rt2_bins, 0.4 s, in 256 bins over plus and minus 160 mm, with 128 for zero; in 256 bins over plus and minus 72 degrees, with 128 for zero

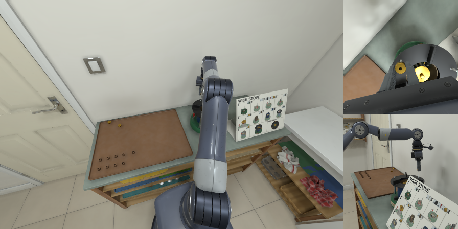R 651 -272 233, 7 -4 -100, -45 -89 1, 25. Base. Head -16 45. Camera 20 130 747, 68 -19 -71, -27 -96 0

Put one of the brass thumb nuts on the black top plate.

0 129 129 125 128 128 128 255 128 128 128 128 128
